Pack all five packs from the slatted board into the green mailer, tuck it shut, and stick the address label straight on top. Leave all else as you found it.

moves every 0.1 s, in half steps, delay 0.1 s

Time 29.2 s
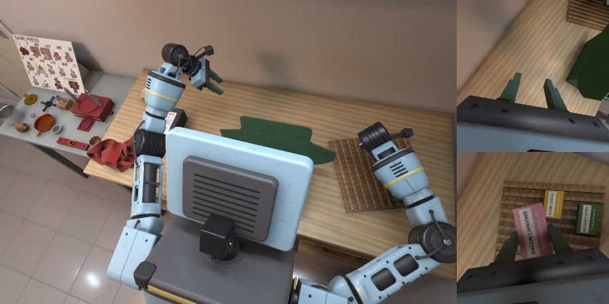C561 R601735360543588519540500408057e602696277 L463699425555584502504500400046e404691364

R416488436498462502500
R418484436500462502500
R417486438498462502500
R413488442498462502500
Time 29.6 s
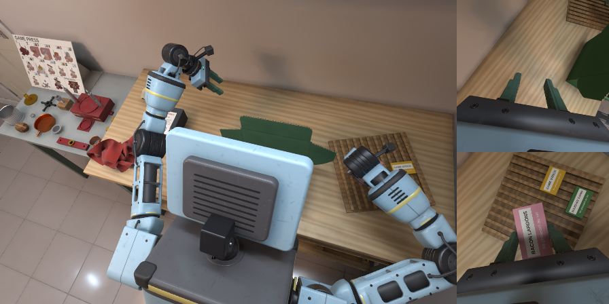C561 R583732346536588531565500424057e606695266 L463699425555584502504500400046e404691364

R409488448498462502500
R403490460498466500500e496484510
R397490474500470500500e487474534
R392494491500474502500
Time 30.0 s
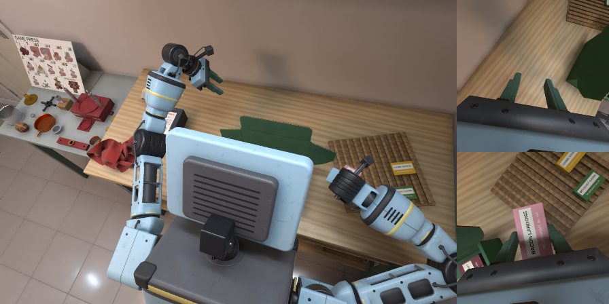C561 R564729335526589539583500445057e606693264 L463699425554584502504500400046e404691364

R392498507498480502500
R394498520498484500500
R397498530500488500500e444476597
R401500534500490502500e438476589
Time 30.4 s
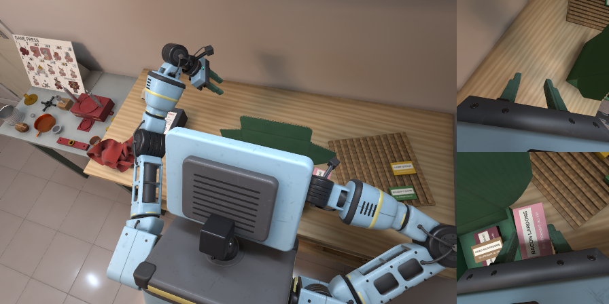C561 R540728335519589542591499459057e599689281 L463699425554584502504500400046e404691364

R401500534500490502500
R401500536502492500500
R401502536502492500500
R413502530500492500500e429486558
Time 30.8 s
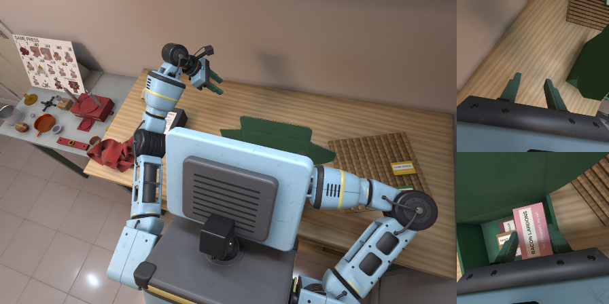C561 R518728343516589543594500465057e584684300 L463699425554584502504500400046e404691364

R434500522500494500500e447490539
R460498513e467494523
R484500506
hold
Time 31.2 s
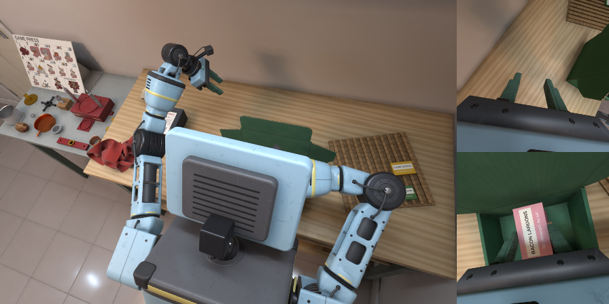C561 R503728348514589544595500469057e571682310 L463699425555584502504500400046e404691364

hold
R500498500500498500500
hold
hold
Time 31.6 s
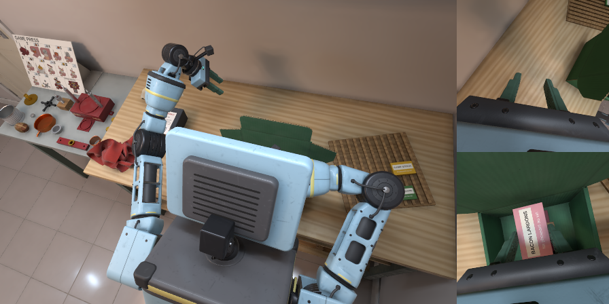C561 R502728348514589544595500470057e570682310 L463699425554584502504500400046e404691364

R502516498
R502536498
R500554498
R500564496
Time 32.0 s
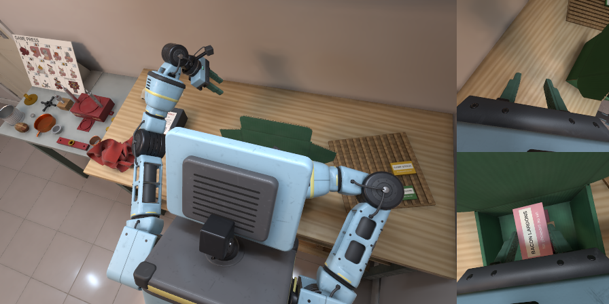C561 R503732348514589544595500470057e571685311 L463699425555584502504500400046e404691364

R500562496
R500552496
R500536498
R500522500500500500513
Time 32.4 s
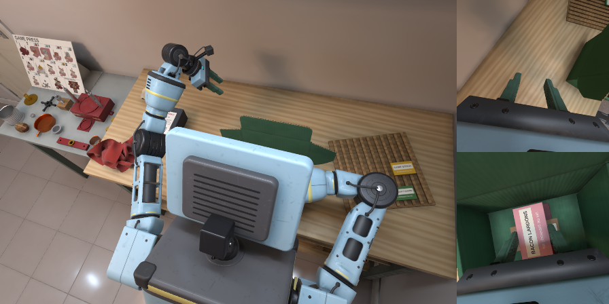C561 R503745347514589544595500470057e571692312 L463699425554584502504500400046e404691364

R500510500
hold
hold
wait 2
R500482500
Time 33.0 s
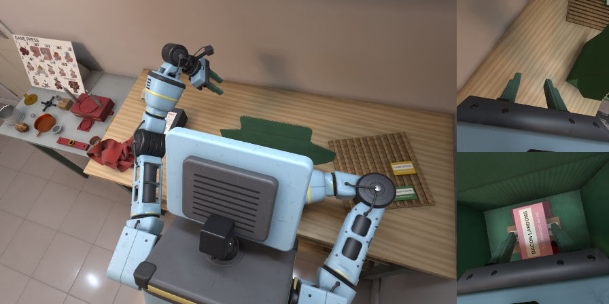C561 R503748347514589544595500470070e571694313 L463699425555584502504500400046e404691364

R500460500e500470494
R502432500500502500500
R510416498500504500500
R542430491500514500500
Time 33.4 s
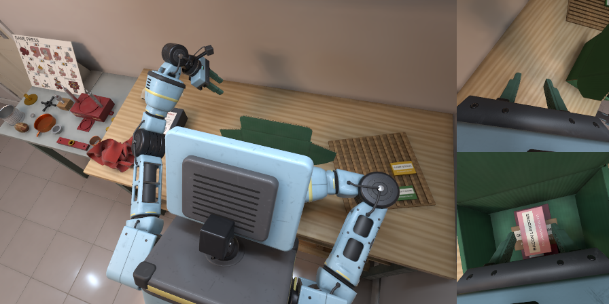C561 R503739347514589544595500469070e571688312 L463699425555584502504500400046e403690364

R576454486498524500500
R596478482498530502500
R604492480500532502500e565500438
R606502480498532500500e564504434
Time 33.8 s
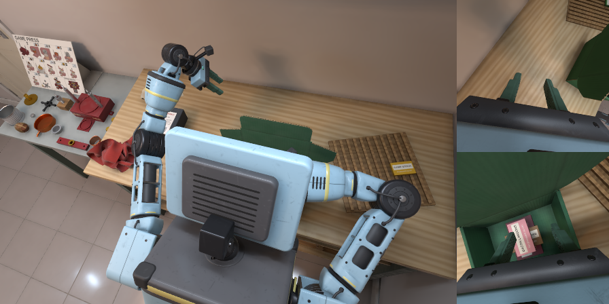C561 R517728344520589541589501455070e581684303 L463699425555584502504500400046e403691364

R606504480498534500500e558510435
R606506482498534500500
R606508482498534500500
R604512484498534502500
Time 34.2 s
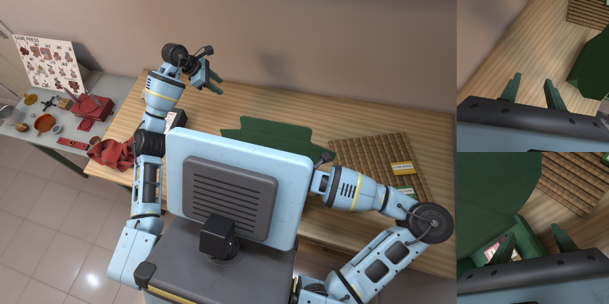C561 R541729340529590533575501434070e594686288 L463699425555584502504500400046e404691364

R604514484500532502500
R604514484500532500500e532514433
R604514484498534500500
R604514484498534500500
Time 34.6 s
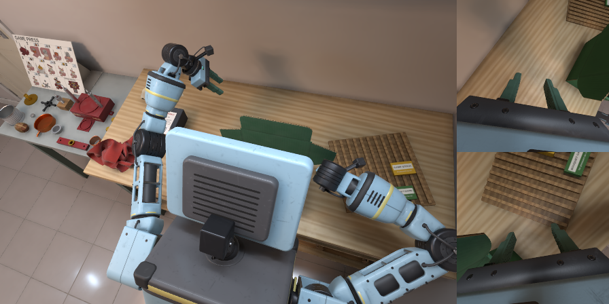C561 R564732336535590525556501417070e603691273 L463699425555584502504500400046e404691364

R604516484500532500500
R604516484500532500500
R602516484498534502500
R602514484500534502500
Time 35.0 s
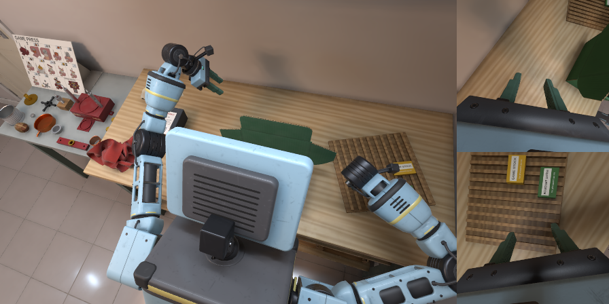C561 R587735333539591514533501406070e607695261 L463699425555584502504500400046e404691364

R598514484500532500500e505504466
R580512486500524500500
R554506493500518500500
R528504495
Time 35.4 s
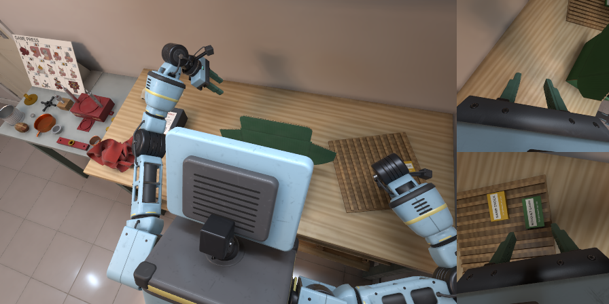C561 R607738330540592505511500401070e609697254 L463699425555584502504500400046e404691364

hold
hold
hold
hold
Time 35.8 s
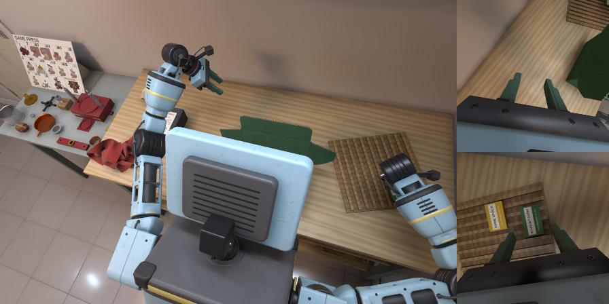C561 R611739329540592503506500400070e609698254 L463699425555584502504500400046e404691364

hold
R498500502
hold
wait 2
R506514500
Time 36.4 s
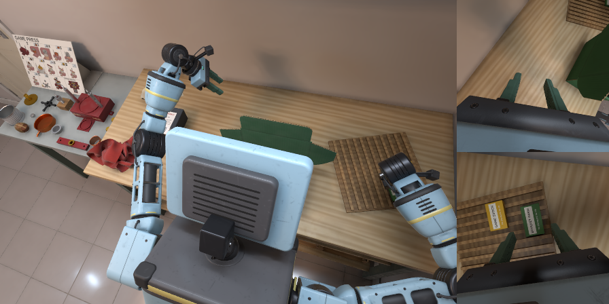C561 R611739329540592503507500400070e609698254 L463699425555584502504500400046e404691364

R514530502
R520540502
R520542502
R516540502
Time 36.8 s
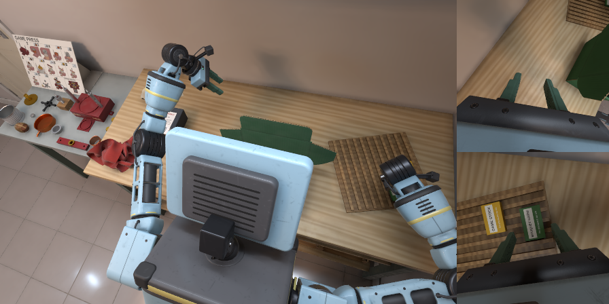C561 R613744330540592503506500400070e609699253 L463699425555584502504500400046e404691364

R514532502
R512524502
R508518500
R504510500
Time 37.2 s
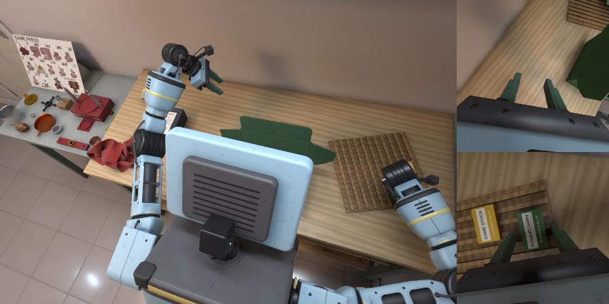C561 R617752330540592503506500400070e609702253 L463699425554584502504500400046e404691364

hold
hold
R500500500500502500471
hold
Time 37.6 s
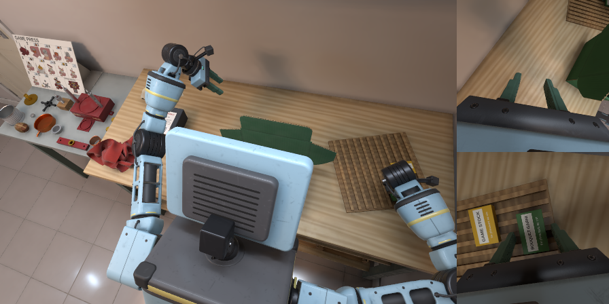C561 R617753330540592503506500400070e609702253 L463699425555584502504500400046e404691364

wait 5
R500500500500500500490
hold
hold
hold
hold
R500482500
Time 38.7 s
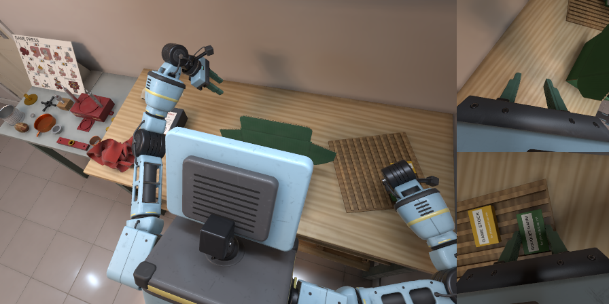C561 R617753330540592502506500400048e609702253 L463699425554584502504500400046e404691364

R496462500500498500500
R484440502500494500500
R468430503500490500500e498474506 Le500500498
R438442505500482500500
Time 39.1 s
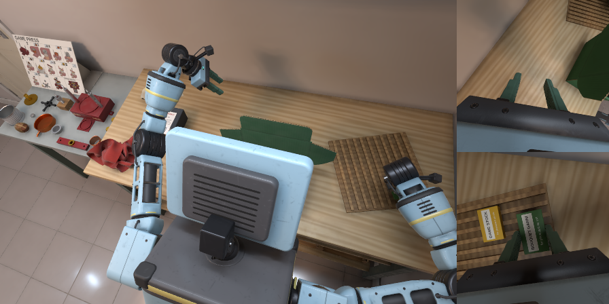C561 R616745330540592504508500400048e609700253 L463699425554584502504500400046e404691364

R410466508498474500500
R396478510498470500500
R394482510500468500500
R396482510500468500500e491484536
